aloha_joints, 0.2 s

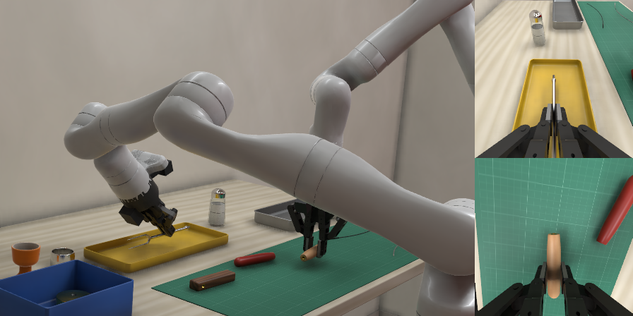R joints 35 33 -1 102 1 45 53, 425 -64 43, 0 0 -100, 100 0 0, 18. L joints -7 74 -42 42 -6 70 93, 712 58 49, -10 -70 -70, -99 14 0, 5. Camera -153 1389 501, 46 -87 -18, -87 -48 7
[-0.121, 1.284, -0.725, 0.731, -0.106, 1.225, 1.615, 0.06, 0.616, 0.579, -0.015, 1.783, 0.012, 0.778, 0.930, 0.22]

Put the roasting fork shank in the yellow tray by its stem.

[-0.125, 1.299, -0.724, 0.740, -0.105, 1.210, 1.628, 0.00, 0.615, 0.595, -0.016, 1.792, 0.013, 0.754, 0.929, 0.00]
